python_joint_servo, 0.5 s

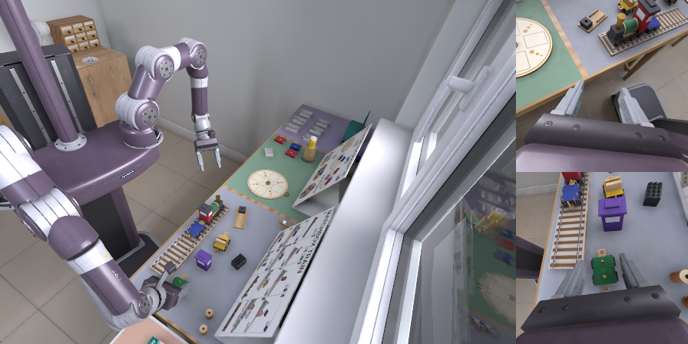R joints -7 53 57 32 -131 -62 -137, 459 10 42, -25 64 -73, 94 35 -1, 63. L joints 99 38 41 102 57 42 -2, 153 410 75, 62 -29 -73, -43 -90 0, 64. Torso joints 718. Base. Camera 848 -166 891, -44 59 -68, 74 67 9
right.servo_j([-0.121, 0.929, 0.993, 0.564, -2.284, -1.075, -2.398])
right.gripper.move(0.063)
left.servo_j([1.730, 0.667, 0.723, 1.777, 0.995, 0.739, -0.040])
left.gripper.move(0.064)
torso.move(0.718)
base.move(0.000, 0.000, 0.000)

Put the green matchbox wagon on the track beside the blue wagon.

right.servo_j([-0.122, 1.006, 0.971, 0.529, -2.270, -1.051, -2.413])
right.gripper.move(0.060)
